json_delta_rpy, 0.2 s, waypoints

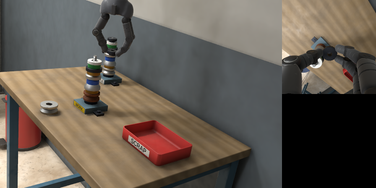R 809 176 215, 0 0 -100, 78 -63 0, 29, tips 0 -26 176, 15 24 177, -15 26 178. Camera 303 -885 497, 49 80 -35, 87 -47 14

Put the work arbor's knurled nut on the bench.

{"arm": {"position": {"x": 37.6, "y": 6.5, "z": -38.6}, "rotation": {"roll": 0.0, "pitch": 0.1, "yaw": -14.5}, "grip": 0.09, "thumb": {"thumb_x": 0.0, "thumb_y": 12.1, "thumb_z": -4.0}, "index": {"index_x": 0.0, "index_y": -9.4, "index_z": -2.7}, "middle": {"middle_x": 0.0, "middle_y": -11.4, "middle_z": -3.3}}}
